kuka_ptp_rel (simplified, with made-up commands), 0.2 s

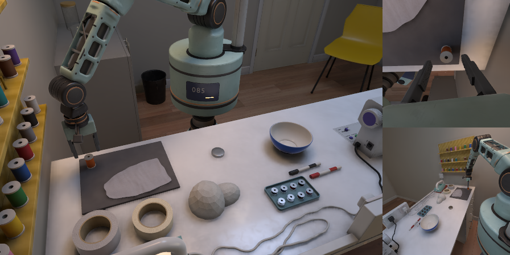R joints 31 60 -2 77 2 43 -69, 584 -350 72, 0 0 -100, 58 -81 0, 60. Torso joints 178. Camera 1198 60 684, -79 -8 -61, -11 99 0

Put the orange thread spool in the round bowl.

PTP_REL {A1 0.09, A2 1.29, A3 0.06, A4 -0.64, A5 -0.02, A6 -0.61, A7 -0.05}
